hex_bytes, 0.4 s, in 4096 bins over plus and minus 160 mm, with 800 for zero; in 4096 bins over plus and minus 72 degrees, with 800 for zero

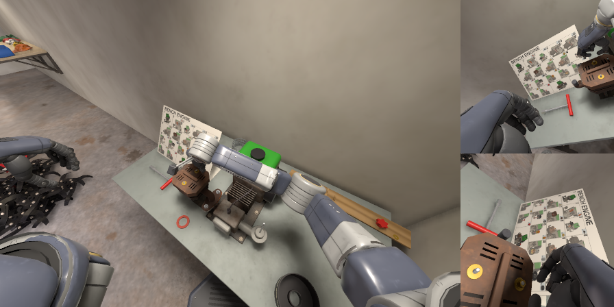R -128 508 396, 11 99 8, -60 0 80, 8, tips 17 30 106, 18 63 108, 6 43 74, -10 40 66, -22 39 59. L -410 310 218, 1 100 0, -25 0 -97, 35, tips 15 -22 124, 21 -72 126, 4 -72 125, -13 -73 121, -28 -74 110. Base. Head 5 47. Camera 722, 0 73 68, 100 0 0

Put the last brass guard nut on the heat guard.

4425716FA81082B8DCE0E8008008008008008008008008008008008008008008008057FD7FE800800800A1F800800800800800800800800800800800800800800800800800800800800
